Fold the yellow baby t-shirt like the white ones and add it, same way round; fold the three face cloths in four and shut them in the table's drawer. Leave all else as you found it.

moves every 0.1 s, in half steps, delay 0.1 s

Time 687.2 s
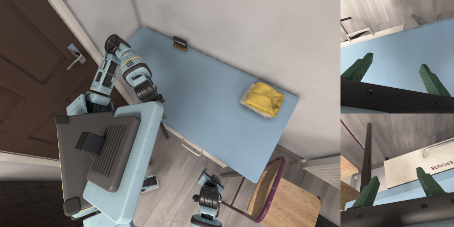C567 R531732257521589541423490562075e497685161 L469696338514599503459503591095e423646403

R487460485495502507500e500476496 L498490502502502498500
R489458487493502507512 L496490502502502500505
R491456489492502505500 L498490504502504500500
R491454491492502505511 L498490504502504498505
R491450493494502505500 L498490502
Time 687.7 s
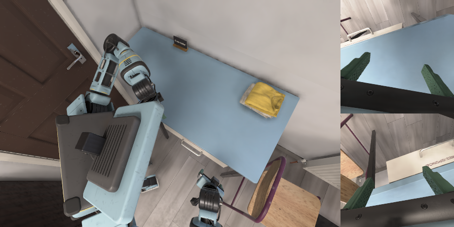C567 R528720253517592535424490565106e497679160 L469693339515599504462502593110e421645403

R494454497494502505500 L498490502502502500500
R498472498
R500490500498500502500
hold
hold
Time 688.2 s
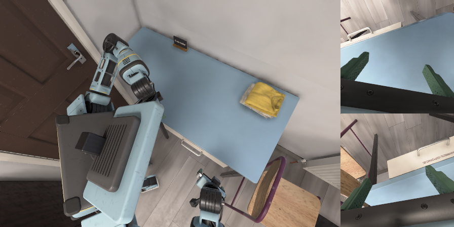C567 R527713252515594531425490566110e498676162 L468692340516599505463501593110e421644403

hold
hold
hold
hold
hold
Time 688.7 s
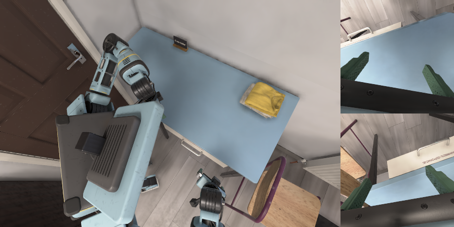C567 R527713253515594531425490566110e498676162 L468692340516599505463501593110e421644403

hold
hold
hold
hold
hold
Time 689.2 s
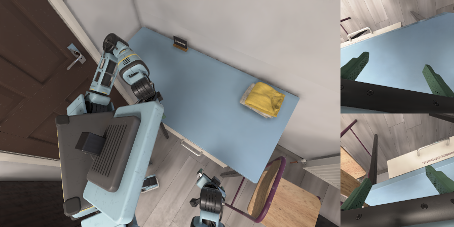C567 R527713253515594531425490566110e498676162 L468692339516599505463501593110e421644403

done
